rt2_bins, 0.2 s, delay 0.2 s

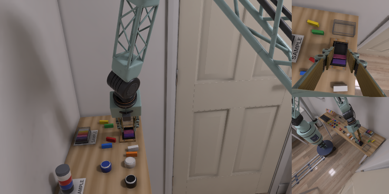R 770 403 55, 49 -1 -87, -1 -100 0, 45. Camera -65 392 618, 89 -8 -44, -11 -99 -3

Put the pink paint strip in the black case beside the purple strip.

0 127 129 125 128 128 128 196
